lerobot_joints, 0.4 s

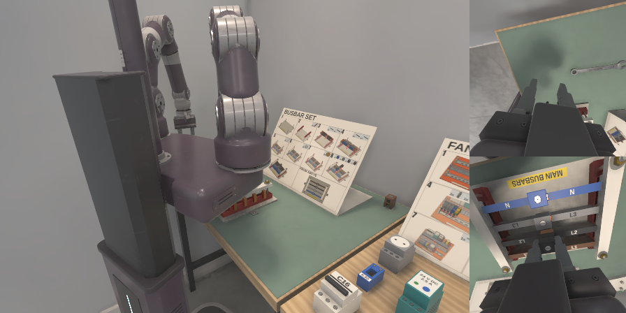R joints -46 17 44 102 0 16 -114, 281 36 954, 0 0 -100, 34 94 0, 28. L joints 30 17 37 104 0 23 19, 348 356 987, 0 0 -100, 76 -65 0, 42. Torso joints 807. Base. Camera -376 -527 1361, 71 59 -38, 62 -78 -6
{"right_j1.pos": -45.6, "right_j2.pos": 17.2, "right_j3.pos": 44.0, "right_j4.pos": 102.5, "right_j5.pos": -0.1, "right_j6.pos": 16.1, "right_j7.pos": -114.4, "right_grip.pos": 30, "left_j1.pos": 30.2, "left_j2.pos": 17.1, "left_j3.pos": 36.7, "left_j4.pos": 103.5, "left_j5.pos": 0.1, "left_j6.pos": 22.7, "left_j7.pos": 19.3, "left_grip.pos": 45, "t1.pos": 807.0, "forward.pos": 0.0, "left.pos": 0.0, "turn_left.pos": 0.0}

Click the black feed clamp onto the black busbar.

{"right_j1.pos": -45.6, "right_j2.pos": 19.7, "right_j3.pos": 45.0, "right_j4.pos": 100.9, "right_j5.pos": -0.1, "right_j6.pos": 14.3, "right_j7.pos": -114.5, "right_grip.pos": 20, "left_j1.pos": 30.2, "left_j2.pos": 17.1, "left_j3.pos": 36.7, "left_j4.pos": 103.5, "left_j5.pos": 0.1, "left_j6.pos": 22.7, "left_j7.pos": 19.3, "left_grip.pos": 45, "t1.pos": 807.0, "forward.pos": -0.2, "left.pos": 0.1, "turn_left.pos": 0.0}
